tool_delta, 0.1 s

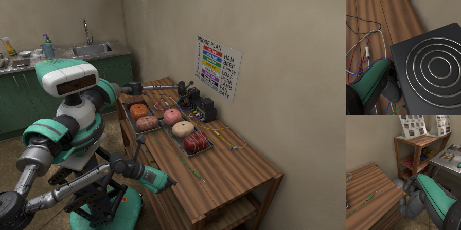R -28 663 513, 30 80 51, 84 3 -54, 11, tips 17 28 106, 17 66 108, 6 44 74, -10 40 66, -21 39 60. L 116 886 1364, 49 85 -21, 49 -46 -74, 0, tips 16 -38 104, 18 -58 109, 6 -44 63, -10 -42 56, -22 -42 51. Base. Camera 905, 0 57 82, 100 0 0

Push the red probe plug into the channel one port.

R500501501500500500501t500500500i500500500m500500500r500500500l500500500 L501501501500500500500t505478485i505525482m500501501r500500500l501501501 B500500500
